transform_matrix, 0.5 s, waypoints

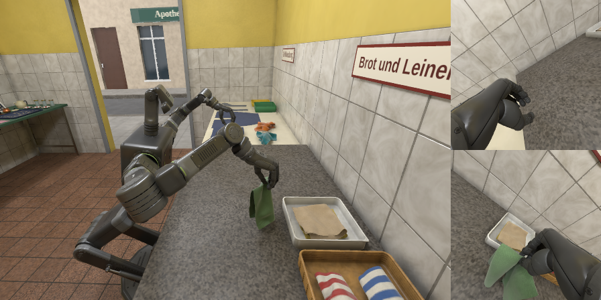R 534 -323 183, 14 -2 -99, 99 -10 14, 0, tips 16 39 124, 21 51 126, 2 47 125, -12 47 121, -28 49 109. L 427 340 193, 19 -15 -97, -98 6 -21, 21, tips 15 -29 124, 21 -65 125, 4 -64 125, -13 -65 121, -28 -67 109. Base. Camera 378 -970 604, 2 91 -41, 100 -3 -3
right matrix: 0.105 0.985 0.137 0.534 0.994 -0.103 -0.019 -0.323 -0.004 0.138 -0.990 0.183; gripper: 0.000; thumb: 0.016 0.039 0.124; index: 0.021 0.051 0.126; middle: 0.002 0.047 0.125; ring: -0.012 0.047 0.121; little: -0.028 0.049 0.109
left matrix: -0.091 -0.977 0.195 0.427 -0.987 0.062 -0.150 0.340 0.135 -0.206 -0.969 0.193; gripper: 0.021; thumb: 0.015 -0.029 0.124; index: 0.021 -0.065 0.125; middle: 0.004 -0.064 0.125; ring: -0.013 -0.065 0.121; little: -0.028 -0.067 0.109
base: 0.000 0.000 0.000

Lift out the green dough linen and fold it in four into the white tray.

right matrix: 0.105 0.985 0.137 0.536 0.995 -0.103 -0.018 -0.324 -0.004 0.138 -0.990 0.182; thumb: 0.019 0.072 0.107; index: 0.018 0.029 0.114; middle: 0.005 0.038 0.120; little: -0.028 0.050 0.109
left matrix: -0.103 -0.976 0.194 0.427 -0.985 0.073 -0.156 0.341 0.138 -0.207 -0.968 0.193; thumb: 0.015 -0.028 0.124; middle: 0.004 -0.065 0.125; ring: -0.013 -0.064 0.122
